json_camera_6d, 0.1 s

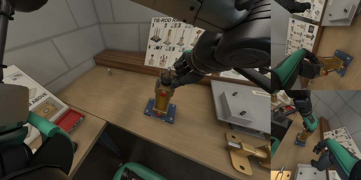R 325 -44 204, 7 69 72, -73 -45 52, 26, tips 14 26 124, 24 67 125, 6 67 125, -10 40 66, -21 39 59. L 134 -21 305, -34 43 84, -68 51 -54, 6, tips 17 -36 123, 23 -58 124, 6 -57 125, -10 -40 61, -21 -39 55. Base. Head 24 36. Camera 1256, -7 -70 -71
{"right": {"position": [0.325, -0.044, 0.204], "rotation": [-0.684, 0.558, -0.470, -0.726, -0.454, 0.517], "gripper": 0.026, "thumb": [0.014, 0.026, 0.124], "index": [0.024, 0.067, 0.125], "middle": [0.006, 0.067, 0.125], "ring": [-0.010, 0.040, 0.066], "little": [-0.021, 0.039, 0.059]}, "left": {"position": [0.134, -0.021, 0.305], "rotation": [0.651, 0.750, -0.113, -0.676, 0.506, -0.536], "gripper": 0.006, "thumb": [0.017, -0.036, 0.123], "index": [0.023, -0.058, 0.124], "middle": [0.006, -0.057, 0.125], "ring": [-0.010, -0.040, 0.061], "little": [-0.021, -0.039, 0.055]}, "base": [0.000, 0.000, 0.000], "head": [0.420, 0.630]}

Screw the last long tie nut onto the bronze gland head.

{"right": {"position": [0.324, -0.045, 0.203], "rotation": [-0.684, 0.558, -0.470, -0.726, -0.454, 0.517], "gripper": 0.026, "thumb": [0.015, 0.026, 0.124], "index": [0.024, 0.067, 0.125], "middle": [0.006, 0.067, 0.125], "ring": [-0.010, 0.040, 0.065], "little": [-0.021, 0.039, 0.059]}, "left": {"position": [0.132, -0.022, 0.305], "rotation": [0.260, 0.931, -0.255, -0.955, 0.209, -0.212], "gripper": 0.000, "thumb": [0.017, -0.058, 0.114], "index": [0.022, -0.048, 0.121], "middle": [0.005, -0.042, 0.118], "ring": [-0.010, -0.040, 0.059], "little": [-0.021, -0.040, 0.053]}, "base": [0.000, 0.000, 0.000], "head": [0.420, 0.629]}
